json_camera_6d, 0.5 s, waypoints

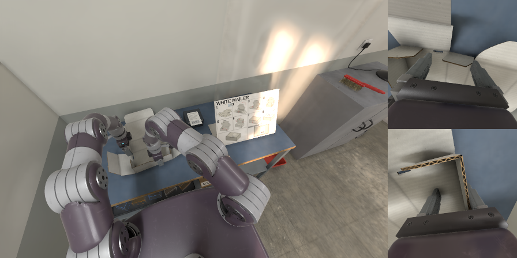R -204 181 890, 0 61 79, 34 75 -57, 59. L -388 105 882, 0 60 80, -36 -75 56, 94. Base. Head -18 53. Camera 835, 0 -60 -80
{"right": {"position": [-0.204, 0.181, 0.890], "rotation": [0.940, -0.274, 0.204, 0.342, 0.745, -0.572], "gripper": 0.059}, "left": {"position": [-0.388, 0.105, 0.882], "rotation": [-0.934, 0.288, -0.213, -0.358, -0.749, 0.557], "gripper": 0.094}, "base": [0.000, 0.000, 0.000], "head": [-0.313, 0.926]}

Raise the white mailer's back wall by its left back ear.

{"right": {"position": [-0.205, 0.181, 0.892], "rotation": [0.940, -0.273, 0.205, 0.342, 0.744, -0.574], "gripper": 0.061}, "left": {"position": [-0.391, 0.103, 0.890], "rotation": [-0.934, 0.288, -0.213, -0.358, -0.753, 0.551], "gripper": 0.090}, "base": [0.000, 0.000, 0.000], "head": [-0.312, 0.926]}
